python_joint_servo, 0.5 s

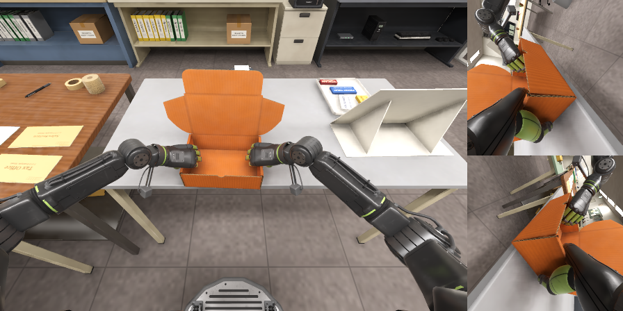R joints 36 32 -46 98 53 -54 -56, 533 -93 804, 54 -5 -84, 6 100 -2, 4, tips 16 41 124, 22 59 124, 4 60 123, -12 60 121, -27 60 108. L joints 46 49 -63 99 69 -38 -59, 529 159 803, 55 4 -83, -5 100 1, 4, tips 15 -37 124, 19 -54 124, 4 -56 124, -12 -58 121, -27 -64 109. Torso joints 398. Base. Head 0 50. Camera 100 1 1363, 64 0 -77, 0 -100 0
right.servo_j([0.621, 0.567, -0.807, 1.707, 0.927, -0.939, -0.978])
right.gripper.move(0.004)
right.move_thumb(0.016, 0.041, 0.124)
right.move_index(0.022, 0.059, 0.124)
right.move_middle(0.004, 0.060, 0.123)
right.move_ring(-0.012, 0.060, 0.121)
right.move_little(-0.027, 0.060, 0.108)
left.servo_j([0.801, 0.855, -1.107, 1.723, 1.209, -0.665, -1.027])
left.gripper.move(0.004)
left.move_thumb(0.015, -0.037, 0.124)
left.move_index(0.019, -0.054, 0.124)
left.move_middle(0.004, -0.056, 0.124)
left.move_ring(-0.012, -0.058, 0.121)
left.move_little(-0.027, -0.064, 0.109)
torso.move(0.398)
base.move(0.000, 0.000, 0.000)
head.move(0.000, 0.874)

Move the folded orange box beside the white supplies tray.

right.servo_j([0.671, 0.601, -0.773, 1.797, 0.965, -0.999, -0.942])
right.gripper.move(0.000)
right.move_thumb(0.021, 0.078, 0.102)
right.move_index(0.020, 0.041, 0.117)
right.move_middle(0.004, 0.056, 0.121)
right.move_ring(-0.012, 0.057, 0.120)
right.move_little(-0.027, 0.061, 0.108)
left.servo_j([0.865, 0.891, -1.069, 1.810, 1.226, -0.754, -0.962])
left.gripper.move(0.000)
left.move_thumb(0.021, -0.073, 0.104)
left.move_index(0.019, -0.036, 0.115)
left.move_middle(0.005, -0.048, 0.120)
left.move_ring(-0.012, -0.055, 0.120)
left.move_little(-0.027, -0.065, 0.109)
head.move(0.002, 0.873)
